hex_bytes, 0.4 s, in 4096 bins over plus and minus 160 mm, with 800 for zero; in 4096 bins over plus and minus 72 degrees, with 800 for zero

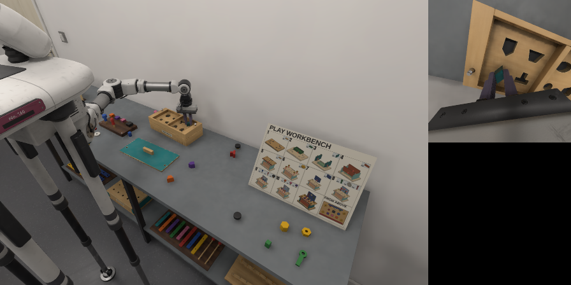R -171 743 1176, 0 100 0, -99 0 13, 18. Base. Camera 1651, -2 61 80, 100 3 0

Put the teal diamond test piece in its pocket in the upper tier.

8027FC81C7FA802800E96800800800
